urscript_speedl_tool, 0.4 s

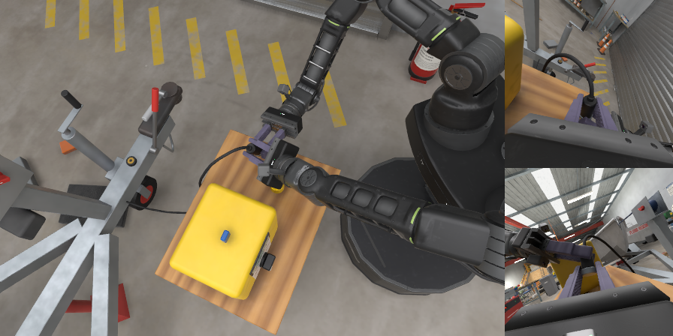R -60 866 399, -55 -20 -81, -83 22 51, 30. L -77 837 393, -58 54 61, 45 -41 79, 27. Camera 963, -8 92 37, 100 9 0

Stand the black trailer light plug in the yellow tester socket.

speedl(in_tool([-0.001, -0.001, 0.000, -0.01, 0.01, 0.01]), a=5) # right
rq_move(147) # right
speedl(in_tool([0.000, 0.000, 0.000, 0.00, 0.00, 0.00]), a=5) # left
rq_move(253) # left
